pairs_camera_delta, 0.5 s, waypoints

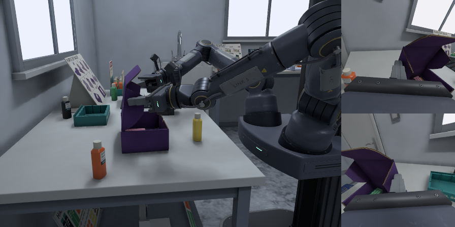R -154 -98 1043, -76 34 -56, -62 -11 78, 0. L -114 -36 815, -92 8 38, 33 -35 88, 0. Base. Camera 353, 0 -96 -27

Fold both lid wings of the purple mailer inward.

R: position x=+35 y=+24 z=+11 rotation rx=+1.3 ry=+0.3 rz=-21.2 grip=+1 | L: position x=+35 y=+23 z=+13 rotation rx=+5.4 ry=+10.5 rz=-17.6 | base forward=+0 left=+0 turn_left=+0.0
